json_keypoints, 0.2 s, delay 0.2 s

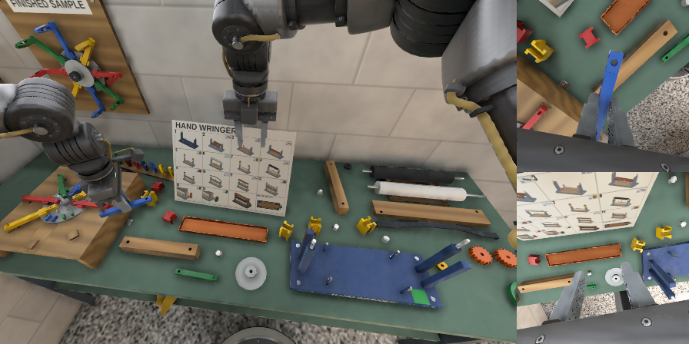R 541 17 337, 0 0 -100, -7 -100 0, 46. L 447 355 196, 0 0 -100, -91 -41 0, 13. Base. Head 0 47. Camera 130 1 665, 68 0 -73, 0 -100 0
{"right": {"points": [541.2, 16.7, 457.1, 543.2, 49.8, 337.2, 538.6, -15.7, 337.0]}, "left": {"points": [447.3, 354.9, 316.4, 432.0, 348.0, 196.5, 461.9, 361.3, 196.3]}, "base": [0.0, 0.0, 0.000], "head": [-0.001, 0.822]}

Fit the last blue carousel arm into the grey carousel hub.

{"right": {"points": [541.1, 15.5, 457.2, 543.2, 48.8, 337.3, 538.6, -16.8, 337.0]}, "left": {"points": [447.2, 354.1, 316.8, 437.7, 349.9, 196.8, 455.9, 358.0, 196.8]}, "base": [0.2, 0.0, 0.168]}
